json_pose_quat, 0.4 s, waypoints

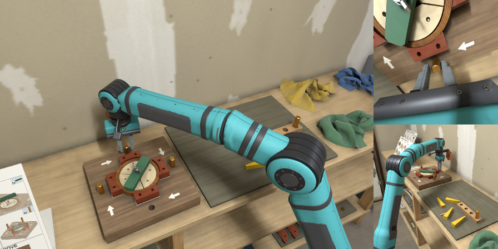R 552 673 943, 0 0 -100, -16 99 0, 27. Camera -212 538 1710, 74 -8 -67, -11 -99 -1
{"arm": {"position": [0.552, 0.673, 0.943], "rotation": [0.001, -0.079, 0.997, 0.002], "gripper": 0.027}}

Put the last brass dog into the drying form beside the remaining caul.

{"arm": {"position": [0.553, 0.666, 0.964]}}
